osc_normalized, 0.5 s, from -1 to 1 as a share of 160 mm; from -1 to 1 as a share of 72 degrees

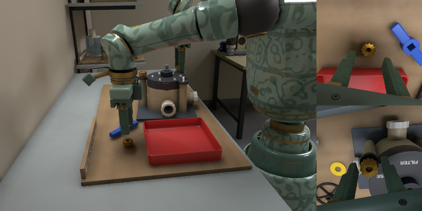R 433 -55 155, -1 0 -100, -7 100 0, 38. L 634 246 74, 0 -2 -100, -20 -98 2, 44. Base. Camera 621 858 372, -11 -92 -37, -99 12 -2

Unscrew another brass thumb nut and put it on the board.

[0.004, 0.002, 0.002, -0.006, -0.002, -0.752, 0.32, 0.000, 0.000, 0.000, 0.000, 0.000, 0.000, 0.21, 0.000, 0.000, 0.000]
